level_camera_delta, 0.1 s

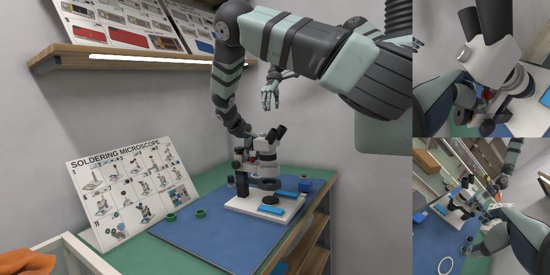R 269 76 975, 0 100 0, -72 0 -70, 65, tips 12 1 104, 20 78 106, 6 78 105, -8 34 55. L 139 230 800, -1 100 0, -76 -1 -64, 3, tips 2 -29 104, 23 -51 105, 6 -37 58, -9 -34 52. Base. Camera 420, -2 18 98, 99 11 0

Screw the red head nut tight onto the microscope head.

R500500500500500500499t500500500i500500500m500501500r500500500 L500500501500500500499t496501500i504499500m500500499r500500500 B500500500
